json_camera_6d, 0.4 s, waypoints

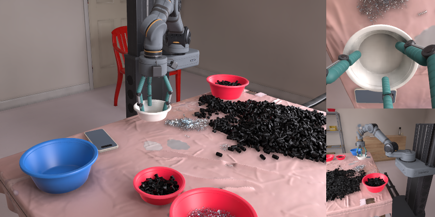R -40 2 1185, -2 93 37, 96 12 -25, 100. Base. Camera 1259, 2 -93 -38
{"arm": {"position": [-0.040, 0.002, 1.185], "rotation": [0.279, -0.347, 0.895, 0.960, 0.125, -0.251], "gripper": 0.100}, "base": [0.000, 0.000, 0.000]}

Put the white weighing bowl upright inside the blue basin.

{"arm": {"position": [0.040, -0.030, 1.170], "rotation": [0.278, -0.351, 0.894, 0.960, 0.126, -0.249], "gripper": 0.099}, "base": [0.000, 0.000, 0.000]}
